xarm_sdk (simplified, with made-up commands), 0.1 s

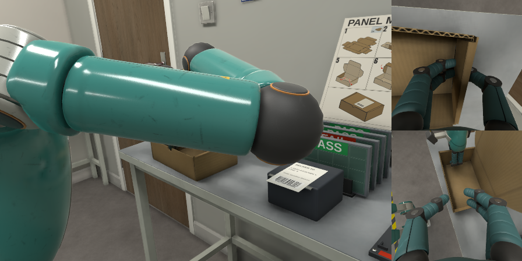R 450 -58 954, 27 62 -74, 95 -28 12, 31, tips 0 -24 146, 12 21 147, -12 27 147. L 514 145 825, 1 14 -99, 1 99 14, 3, tips 0 12 144, 12 -8 143, -12 -9 143. Base. Camera -34 -686 1192, 60 74 -31, 76 -65 -9
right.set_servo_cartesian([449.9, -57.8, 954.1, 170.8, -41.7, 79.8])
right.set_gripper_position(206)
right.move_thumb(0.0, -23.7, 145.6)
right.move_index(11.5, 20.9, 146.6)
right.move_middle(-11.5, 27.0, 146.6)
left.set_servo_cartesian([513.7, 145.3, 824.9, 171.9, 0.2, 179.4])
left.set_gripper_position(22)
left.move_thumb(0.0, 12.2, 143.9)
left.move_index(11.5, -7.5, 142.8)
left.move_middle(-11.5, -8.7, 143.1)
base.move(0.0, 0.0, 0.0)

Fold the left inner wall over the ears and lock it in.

right.set_servo_cartesian([444.5, -104.7, 963.8, 171.0, -39.5, 80.2])
right.set_gripper_position(152)
right.move_thumb(0.0, -18.7, 145.6)
right.move_index(11.5, 18.2, 146.6)
right.move_middle(-11.5, 22.0, 146.6)
left.set_servo_cartesian([514.3, 146.1, 822.9, 171.6, -0.1, 179.9])
left.set_gripper_position(3)
left.move_thumb(0.0, -12.8, 129.7)
left.move_index(11.5, 7.9, 135.4)
left.move_middle(-11.5, 5.4, 136.9)
base.move(0.0, 0.1, 0.0)
